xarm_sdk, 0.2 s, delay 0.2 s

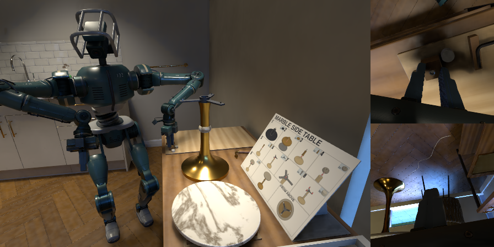R 443 -205 122, 55 -18 -82, 32 95 0, 0. L 297 250 42, 1 0 -100, -58 82 0, 22. Base. Camera 1263 -193 559, -82 46 -35, 50 86 -4
right.set_servo_cartesian([443.4, -204.7, 122.3, -179.9, 35.2, 161.6])
right.set_gripper_position(0)
left.set_servo_cartesian([297.2, 250.1, 42.2, -179.9, 0.6, -144.6])
left.set_gripper_position(168)
base.move(0.0, 0.0, 0.0)

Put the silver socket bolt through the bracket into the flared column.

right.set_servo_cartesian([443.4, -204.7, 122.4, -179.9, 35.2, 161.6])
left.set_gripper_position(0)
base.move(0.2, -0.3, 0.0)
